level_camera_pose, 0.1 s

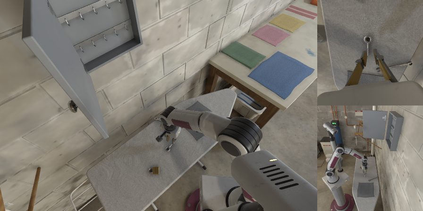R 0 957 407, 0 100 0, -87 0 50, 25. Camera 1892, -6 82 57, 100 7 0
R500739352500600500413500550025

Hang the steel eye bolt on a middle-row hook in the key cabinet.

R501740351500600500414500551024
